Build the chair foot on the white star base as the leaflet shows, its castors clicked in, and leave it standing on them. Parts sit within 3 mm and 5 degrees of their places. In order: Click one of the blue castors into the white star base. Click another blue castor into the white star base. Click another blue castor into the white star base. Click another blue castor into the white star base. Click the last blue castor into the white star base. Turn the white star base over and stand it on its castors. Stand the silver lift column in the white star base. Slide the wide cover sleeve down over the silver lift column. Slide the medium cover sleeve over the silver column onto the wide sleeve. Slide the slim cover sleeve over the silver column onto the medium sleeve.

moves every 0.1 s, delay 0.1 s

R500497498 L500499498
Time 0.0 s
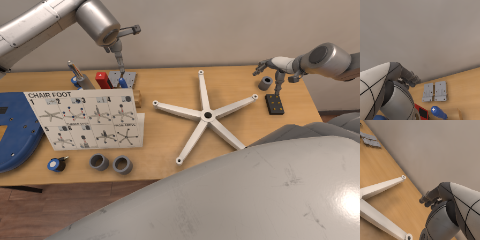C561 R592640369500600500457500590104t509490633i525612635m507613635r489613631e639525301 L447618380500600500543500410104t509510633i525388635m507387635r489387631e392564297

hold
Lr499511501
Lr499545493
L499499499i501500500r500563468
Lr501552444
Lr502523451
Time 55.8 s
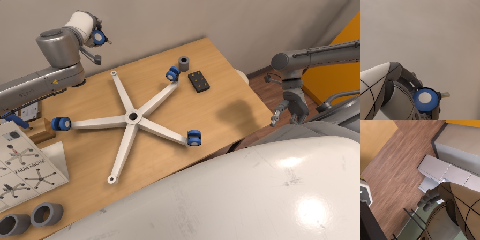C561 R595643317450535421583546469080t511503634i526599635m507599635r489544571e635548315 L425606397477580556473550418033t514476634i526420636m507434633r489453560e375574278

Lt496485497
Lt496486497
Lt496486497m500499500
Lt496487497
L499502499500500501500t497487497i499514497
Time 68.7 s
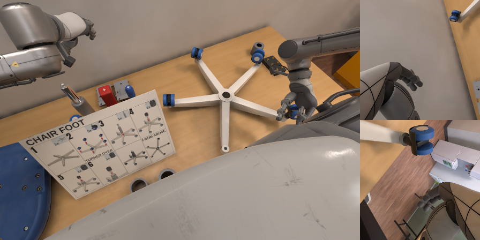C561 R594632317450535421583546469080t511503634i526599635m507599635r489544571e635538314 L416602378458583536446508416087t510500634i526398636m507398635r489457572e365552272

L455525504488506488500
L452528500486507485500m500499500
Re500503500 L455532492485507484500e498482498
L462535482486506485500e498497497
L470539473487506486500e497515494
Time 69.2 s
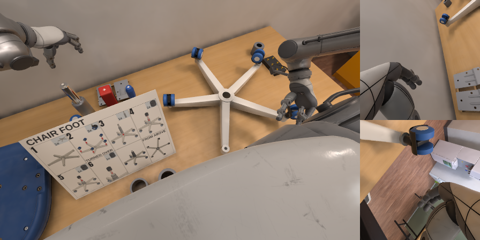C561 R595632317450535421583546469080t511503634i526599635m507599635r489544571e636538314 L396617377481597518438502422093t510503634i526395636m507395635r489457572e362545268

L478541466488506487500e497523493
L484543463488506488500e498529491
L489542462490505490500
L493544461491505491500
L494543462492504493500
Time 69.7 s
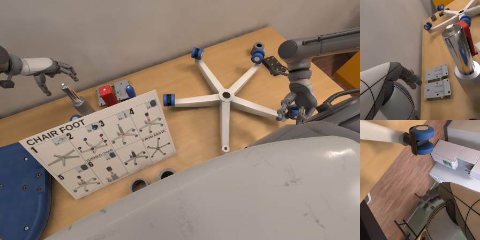C561 R595632317450535421583546469080t511503634i526599635m507599635r489544571e636538314 L387638362501600500431501427093t510503634i526395636m507395635r489457572e361557263

L496543465493503494500
L499536474495502496500e503520495
L501528483
L501515492
L500505496
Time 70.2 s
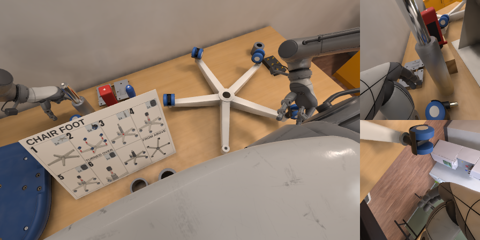C561 R595632317450535421583546469080t511503634i526599635m507599635r489544571e636538314 L386658346510599490428500431093t510503634i526395636m507395635r489457572e361569258

L500499499
L500499499
hold
hold
L501512498500498500500t500499500i500502500m500503500
L502524497500495500500t501495500i500506500m500507500
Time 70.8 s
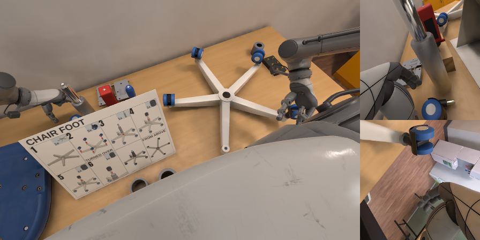C561 R595632317450535421583546469080t511503634i526599635m507599635r489544571e636538314 L386660346510599490428500430092t510503634i526395636m507395635r489457572e361570258

L503530496500495500500t501492500i500508500m500509500
L502527496501497500500t502491500i500510500m500510500
L502522496t502491500i500510500m500510500
L501516497t502491500i500510500m500511500e506509505
L501508498t502491500i500510500m500511500e504503505
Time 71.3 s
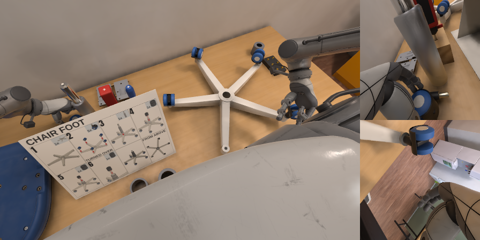C561 R595632317450535421583546469080t511503634i526599635m507599635r489544571e636538314 L387674345510599491432500427063t512490634i526410636m507411635r489457572e364578258

Lt502491500i500511500m500511500e503502503
Lt502490500i500511500m500505500
Lt500499500i500501500m500505500
Lt500494499i499505499m500503499r500500499
Lt502477495i498513497m500510496r500500497
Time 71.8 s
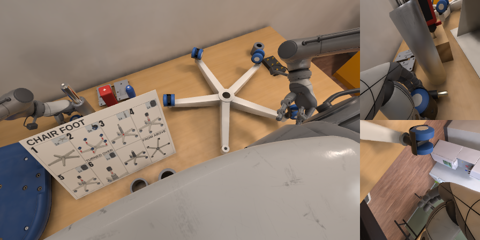C561 R595633317450535421583546469080t511503634i526599635m507599635r489544571e636539314 L387675345510599491432500427048t513484634i526418636m507423635r489457572e364579259

Lt503462489i498521495m499516494
Lt504460487i497524493m499515494r500500497
Lt504459487i497528493m499516495r500500497
Lt504459487r500500497
L500497499t504459486i497528493r500500497
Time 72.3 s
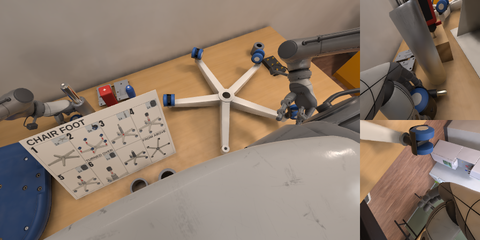C561 R595632317450535421583546469080t511503634i526599635m507599635r489544571e636539314 L387675344510599491432500427041t513481634i527419636m506430633r489457566e364579259

L499486499t503461488i496525494m500510497r500499497
L498471498t503467491i497521495m500507498r500499497
L493455498500499500500t502471493i497519496m500505499r500499497
L489445498499499501500t501475494i497517496m500503499r500499497e486466494
L487439502t501478495i497516497m501502500r500499498e488461496
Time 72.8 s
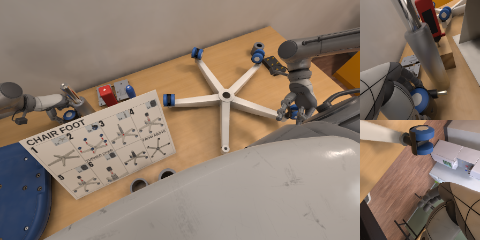C561 R595632317450535421583546469080t511503634i526599635m507599635r489544571e636539314 L385659344509599491432499426041t513481634i527418636m506430633r489455562e359568255

L489437507499499501500t501480496i498515497m501501500r500499499e492462501
L491435511499499501500t501477495i498518496m501503499r500499499e495465503
L493435514498499501500t501472494i497521496m500505499e499467507
L495436515498499501500t502468491i497522495m500507498e501470509
L496436516498498501500t502465490i496523494m500508498e502470510
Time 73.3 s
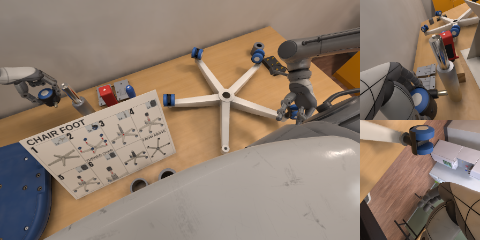C561 R595633317450535421583546469080t511503634i526599635m507599635r489544571e636539314 L380626350507599489434496425041t513481634i527418636m507429633r489454560e356549256

L497437516499498501500t502466490e504471514
L498436517499499501500t502466491e507471516
L501437517499499501500t502467491e509472517
L504436515499499501500t502468492i497522495m500507498e510472517
L510437511499499501500t502470493i497520496m500505499e510471513
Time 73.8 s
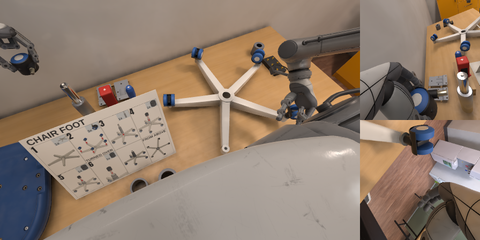C561 R595632317450535421583546469080t511503634i526599635m507599635r489544571e636538314 L380597359506599487436494424041t513481634i526419636m507429633r489454560e358536260

L518444503t501472493i497519496
L529470486501501499500t501474494m500504499
L537501469502503498500t501475494
L537525460503503496500t501475494e486506470
L534532461503503496500t501474494
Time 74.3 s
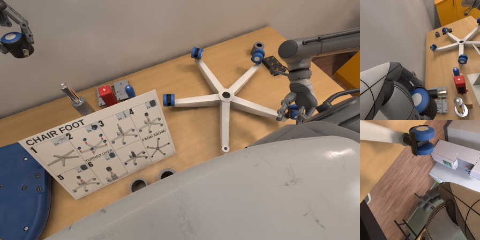C561 R595632317450535421583546469080t511503634i526599635m507599635r489544571e636538314 L395583351507599489434496425041t513481634i526418636m506429633r489454560e357526254

L531526470502502496500t501472493i497520495
L526515481501502497500t501471493i497521495m500505499
L516506491t501470493
Lt501470492
Lt501470492
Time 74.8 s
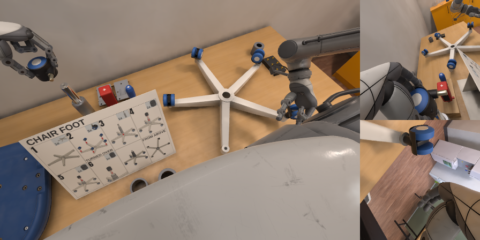C561 R595632317450535421583546469080t511503634i526599635m507599635r489544571e636539314 L406591343510599490432500427041t513481634i526418636m506429633r489454560e354529248

Lt501470493
Lt501470493
Lt501470493
L500499498t501471493 B500498500
Lt501471493 B498492500
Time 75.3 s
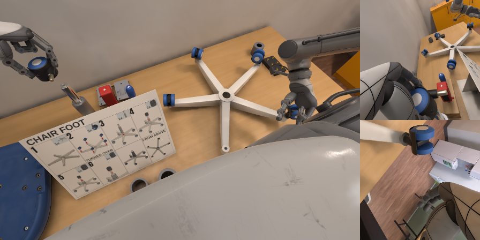C561 R595632317450535421583546469080t511503634i526599635m507599635r489544571e636538314 L406591343510599490432500427041t513481634i526418636m506429633r489454560e355529248

Lt501472493 B497483500
Lt500472493 B495473500
Lt500472493m501504499 B493464499
Lt500472493 B491456499
Lt500472493 B491450499
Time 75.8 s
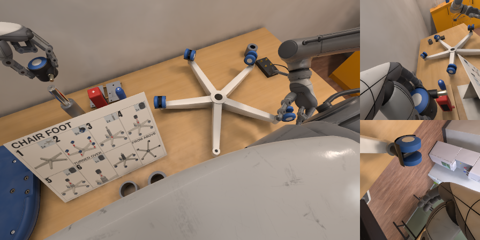C561 R595632317450535421583546469080t511503634i526599635m507599635r489544571e637538314 L406591343511599490432500427041t513481634i527418636m507429633r489454560e355529248

Lt500472493 B490444500
Lt500472493 B489438499
Lt500472493 B487434499
Lt500472493 B487432499
Lt500472493 B487430499
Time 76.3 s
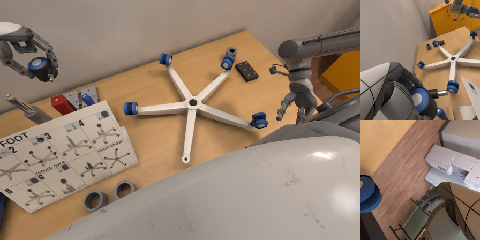C561 R595632317450535421583546469080t511503634i526599635m507599635r489544571e636538314 L406591343510599490432500427041t513481634i527418636m507429633r489454560e355529248

Lt500472493 B487430499
Lt500472493 B487431499
Lt500472493 B488434499
Lt500472493 B488438499
Lt500472493 B489443499
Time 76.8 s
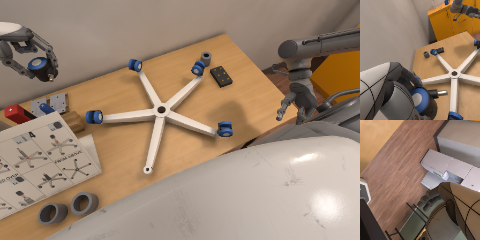C561 R594632317450535421583546469080t511503634i526599635m507599635r489544571e635538314 L406591343510599490432500427041t513481634i527418636m507429633r489454560e354529248

Lt500472493 B490450500
Lt500472493 B492457500
Lt500472493 B493465500
Lt500472493 B495473499
Lt500472493 B497482499
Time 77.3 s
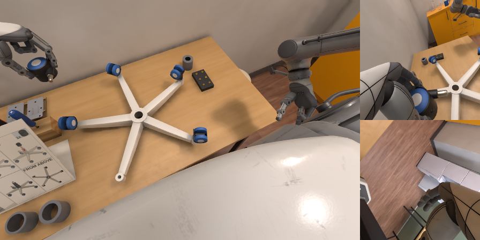C561 R594632317450535421583546469080t511503634i526599635m507599635r489544571e635538314 L405591343510599490432500427041t513481634i527418636m507429633r489454560e353529248

Lt500472493 B499491500
Lt500472493
Lt500472493
Lt500472493m500503500
Lt500472493
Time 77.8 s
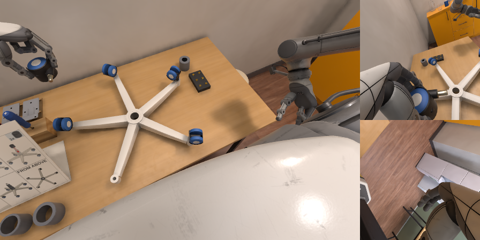C561 R595632317450535421583546469080t511503634i526599635m507599635r489544571e636538314 L406591343511599490432500427041t513481634i527418636m507429633r489454560e355529248

Lt500472493
Lt500473493
Lt500473494
Lt500473494
Lt500473494
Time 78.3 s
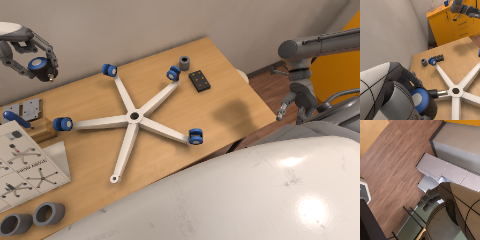C561 R595632317450535421583546469080t511503634i526599635m507599635r489544571e636538314 L406591343510599490432500427041t513481634i527418636m507429633r489454560e354529248

Lt500473494
L502502497502500500500t499473494
L506511492506501501500t500472493
L510520489514501501500t500472493
L512526490524501500500t500471493
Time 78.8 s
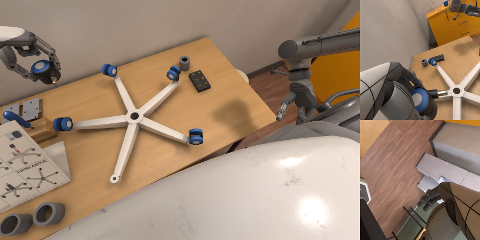C561 R595632317450535421583546469080t511503634i526599635m507599635r489544571e636538314 L408595341509600499431506427041t513481634i527419636m507429634r489454560e353531244

L514527491530502499500t500469492i497522495m501504499
Re500502500 L515523489530502498500t500469492e491551463
L515519487528501498500t500469492e495573459
L513518486527500498500t500470492e502583457
L513516482527499498500t500470493e512586455
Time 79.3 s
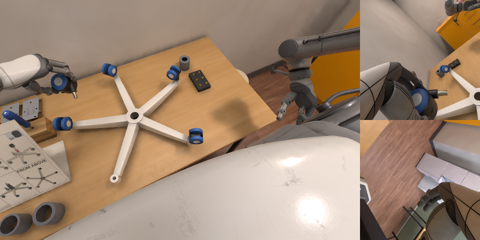C561 R595632317450535421583546469080t511503634i526599635m507599635r489544571e636538314 L415606339512588546431541440041t513481634i527419636m507429633r489454560e350558225

L513516479527498499500t500470493e523592450
L512516476527497500500t500471493i496521495m500503500e535593447
L512518470527496502500t500472493e551593440
L513522463528495504500t499472493i496520495
L514524456529493506500t499473493m500502500
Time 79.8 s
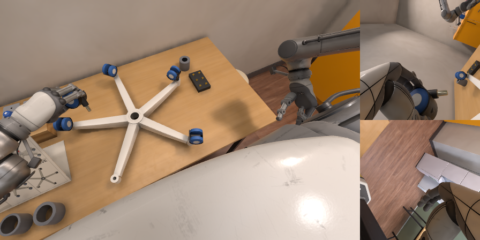C561 R595632317450535421583546469080t511503634i526599635m507599635r489544571e636539314 L422613327508557582432563462041t513481634i526419636m507429634r489454560e369603196

L516528448527493510500t499473493
L518531443524493513500t500472493m501503500
L519533443519495515500t500470493i497521495
L519533444515497515500t500470493i497522495
L519535445510499516500t500470493
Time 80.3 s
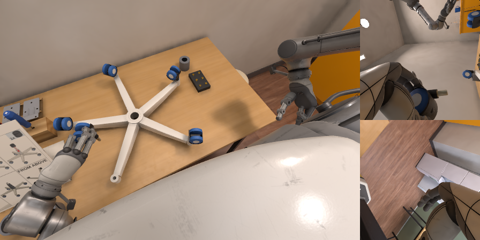C561 R594632318450535421583546469080t511503634i526599635m507599635r489544571e635539315 L430627300491521597421558480041t513481634i526419636m507430634r489454560e408619161

L519536448507501515500t499471493i497521495
L517536453503502513500t499471493
L514535461501502510500t499471493
L508532475500502506500t499472493m500502500
L503526488t499472493
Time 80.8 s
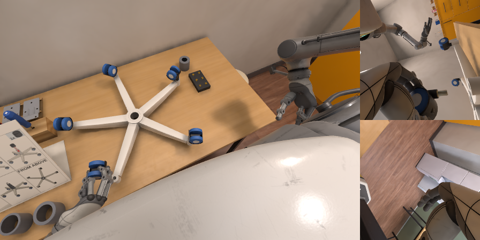C561 R594632318450535421583546469080t511503634i526599635m507599635r489544571e635539315 L438644279490513599410542486041t513481634i526419636m507430634r489454560e420613147

L500515496t499473493i497520495
Lt499474494i497519496m501501500
Lt499472493i497520495m501502500
Lt499472493
L499501499t499472493i497521495
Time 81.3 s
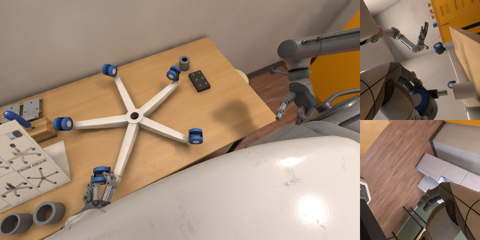C561 R594632318450535421583546469080t511503634i526599635m507599635r489544571e635539315 L438648278491513599410542486041t513481634i527419636m507429634r489454560e421614148

L499504499502500498500t499477495i497518496m500500501
L499507500504499497500t498479495i497517496m500499501
L499507500t498479496
L500506499501500500500t498478495
L500507498t499474494i497519496m501502500
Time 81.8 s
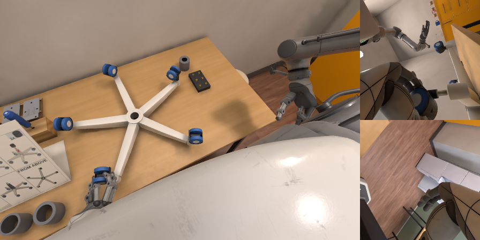C561 R594632318450535421583546469080t511503634i526599635m507599635r489544571e635539315 L438650278490510599411544487042t513482634i527419636m507429634r489454560e423616149

L499510499t500468492i496522495m500504499
L499511499t501463489i496525493m500507498
L499509499t501461488i496526493m500508498
L500505499t501461488
Lt501463489
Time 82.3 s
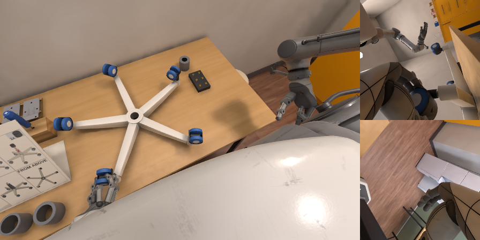C561 R594632318450535421583546469080t511503634i526599635m507599635r489544571e635539315 L438655278491510599411544487041t513481634i526418636m507429634r489454560e423618151

Lt500465490i497524494m500507498
Lt500468491i497522495m500505499
L499501499t499472493i497520495m500503499
L499506497502500499500t499473494i497519496m500503500
L498511495505500499500t499474494i497520496m501502500
L498515493506500499500t498474494m501503500
L498517493507500499500t498474494
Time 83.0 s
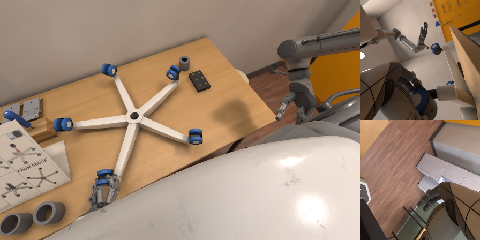C561 R594632318450535421583546469080t511503634i526599635m507599635r489544571e635539315 L438658277491505599412545489042t513481634i526418636m507429634r489454560e425620153

L499518494507500498500t499472493i497522495m500504499
L499517495506500499500t499470493m500505499
L499514496504500500500t499469492i497523494
L499513498502500501500t499468491m500506498
L499512499500500502500t499468491
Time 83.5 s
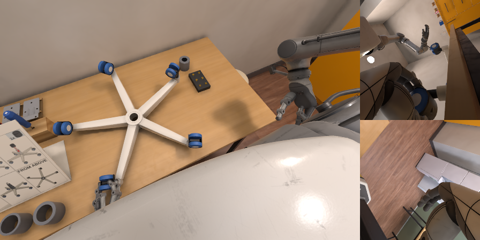C561 R594632318450535421583546469080t511503634i526599635m507599635r489544571e635539315 L437666275491495599412547494042t513481634i526418636m507429634r489454560e427624158

L500511500498499503500t499467491i497524494
L501511500t503466491i498522495m500511496
L501508500498500501500t503466491i499523495m501512496
L500502499499500498500t503466490
L501496499499500497500t503468491
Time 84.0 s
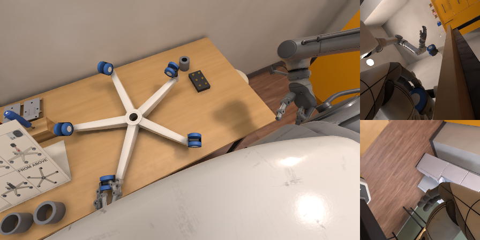C561 R594633318450535421583546469080t511503634i526599635m507599635r489544571e635539315 L437667275491494599411545494041t514479634i526417636m505427634r489454560e427625159

L501490501497500498500t503469491i498522495m501511496
L501484503495501499500t503471493i497520496m500510497
L501480504493501500500t502473493i497519496m500509497
L500477505491500501500t502474494
L500476507491500501500t502475494i497518496m500508497
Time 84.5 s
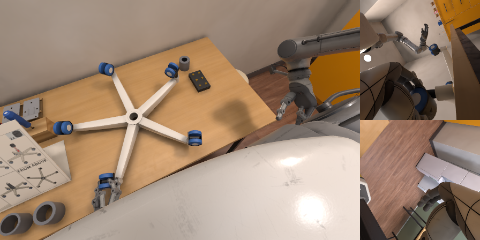C561 R594632318450535421583546469080t511503634i526599635m507599635r489544571e635539315 L438660277490503599412546490041t514480634i527418636m507428634r489454560e426620153

L500479506493501501500t503475495m500508498
L500488502t503474494
L500495500500500499500t503472493
Lt504471493
Lt504470492i496518496m499508497
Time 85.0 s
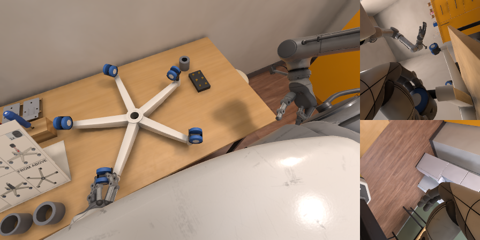C561 R594632318450535421583546469080t511503634i526599635m507599635r489544571e635539315 L438654279490512599411544486041t513481634i528419636m507428634r489454560e424617150

Lt504470492
R492500501500499501500t500503500i500496500m500496500 L499501498t502484498i498509499m500504499
R478501506501498504500t501506500i500492500m500493500 L499505496502501499500t500501500i501500500m501500500
R462502513502494511500t501509500i500489500m500490500 L499506496503501499500
R448503519503488522500t502510500i500489500m500490500 Li500499500m500499500
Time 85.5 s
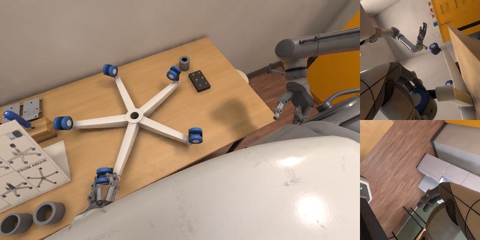C561 R589633320451534420582550471070t511507634i526593635m507593635r489544571e634544317 L438656278491511599411544487043t513483634i528418636m507429634r489454560e424618151

R439503523504483530500t502511500i500495500m500494500 L500500498t500499500i499499500m500498500
R435503525506481533500t501503500i500495500m500495500 L500499497t500501500i499499500m500498500
R433502524507480534500t500503500i500496500m500496500 L500499495t499504500i499495500m500493501r500500501
R433502523507478535500t500499500i500499500m500499500 L500499494t499507499i498492499m500484501r500502505
R433502520508477535500t501512499i500495500m500495499r500500499 L501499487t499508500i498490499m500479500r500503507
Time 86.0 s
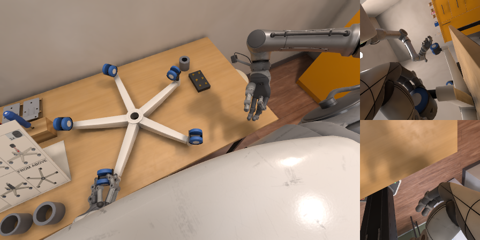C561 R558634332466518408548588499050t513517634i526582635m507583635r489544571e624566328 L438656277491510599411544487051t513485634i527414636m507422635r489454561e424617150

R434502519508476534500t500501500i500499500m500499500r500500501 L502498478t499508500i499491500m499480500r500503507
R436502517509475533500t500502500i500499500m500499500r500500501 L502493467t499508500i500491500m500488500r500501506
R437502516510474532500t500497500i500502500 L501486460t499509500i500491500m500493500
R439502513511474532500i500501500 L495473472499503497500t498510500i500490500m500494501
R440502511511473531500 L484458497497508492500t498511500i499492501m500492501r500500501
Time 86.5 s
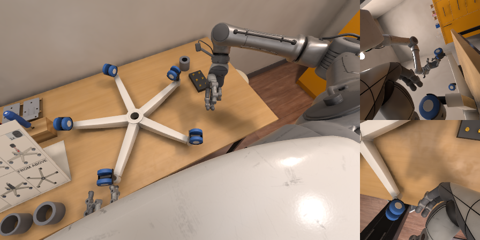C561 R529635342495520402493598521045t514521634i526581635m507581635r489544572e607583337 L439653265491510599411544488082t511497634i526399635m507400635r489457570e426609142

R442502509511473530500 L475448520496512488500t499509499i500492499m500490500
R443503508512472530500 L471446531495513487500
R445503505512472529500 L471447533495513487500i500497499
R447503503513471529500 L473447533495513488500t500501500
R450503500514471528500 L473448533495513488500
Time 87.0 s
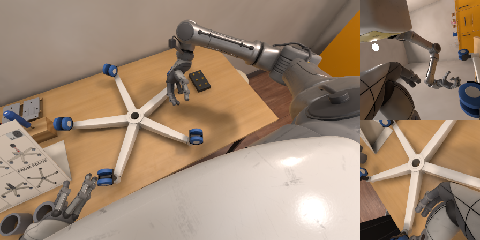C561 R498638348528548417430569517046t514520634i526582635m507581635r489544572e579596345 L427626275515519597421562500104t509510633i526388635m507388635r489457571e394598150

R452503499515471527500 L472448533495513487500
R453504497515470527500 L472448533495514486500
R454504495515470527500 L472448534495514486500
R457505492516470526500 L472449533495514486500
R459505491516470525500 L473448532495515486500
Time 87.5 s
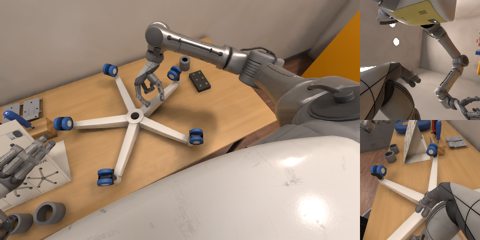C561 R474641348533581451406528483046t514520634i526582635m507581635r489544572e560601346 L414600292544522587440579511104t509510633i526387635m507388635r489457571e369587172

R461507488517470525500 L473447531494516485500
R463508486517470525500 L473446530493516484500
R467510484517471523500 L473445528493517483500
R472512484516473520500 L473446526492518482500
R479517486512480515500 L474446523492519481500
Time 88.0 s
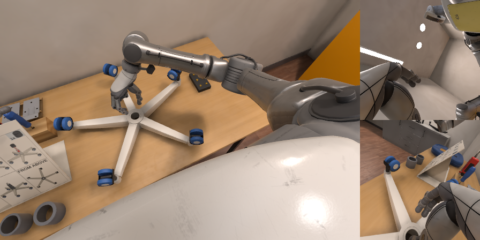C561 R453647344510599492421503439046t514520634i526582635m507581635r489544572e549605343 L400572307573515566469594514104t509510633i526387635m507388635r489457571e357579198

R488522491505490508500 L476446519492519481500
R496520495 L480452515493515484500e493491536
R500510498 L485462511496509490500e495490526
L492475507499504496500
R501499499 L498489502
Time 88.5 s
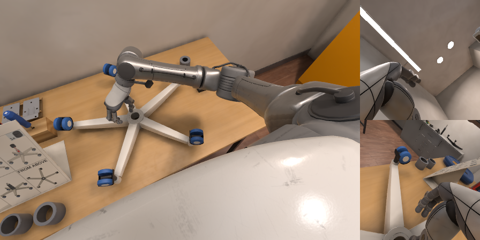C561 R447655341500600500430500429046t514520634i526582635m507581635r489544572e547608340 L390548315590500543496600507104t509510633i526387635m507388635r489457571e353573213

L501497500
L501500499
hold
hold
hold
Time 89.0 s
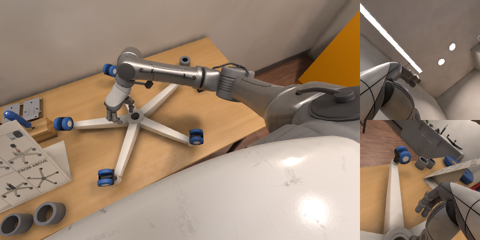C561 R447655341500600500430500429046t514520634i526582635m507581635r489544572e547608340 L389547315590500543497600507104t509510633i526387635m507388635r489457571e353573214

R503499501 L504500500
hold
L503499500
hold
L502499500
hold
R501503499
R501509499
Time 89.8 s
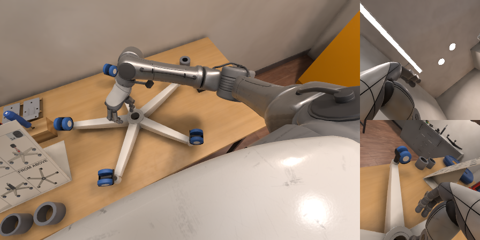C561 R448655341500600500430500429046t514520634i526582635m507581635r489544572e548608340 L390547316590500543497600507104t509510633i526387635m507388635r489457571e353574214

R501516499501500500500
R501521499
R502523499
R502522499
R502518499
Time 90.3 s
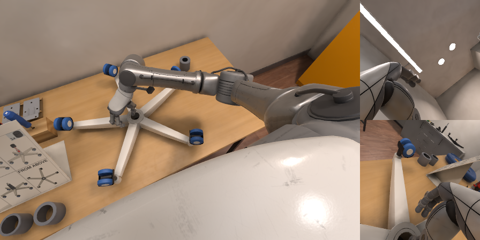C561 R448665341501600500430501429046t514520634i526582635m507581635r489544572e547612337 L390547316590500543497600507104t509510633i526387635m507388635r489457571e353574214

R501513499
R501508500
hold
hold
hold
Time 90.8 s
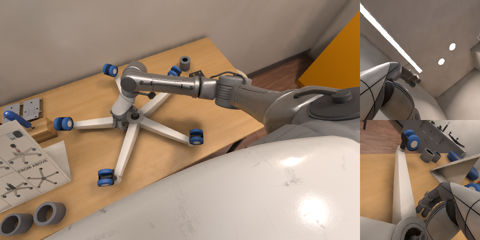C561 R448670341500600501430501429046t514520634i526582635m507581635r489544572e546613336 L390547316590500543497600507104t509510633i526387635m507388635r489457571e353574214

Rt500502500i500498500m500498500
R501499499t501504500i500495500m500496500
Rm500496500
Rt501504500i500495500m500496500
Rt500503500i500495500m500496500
Rt500503500i500495500m500496500
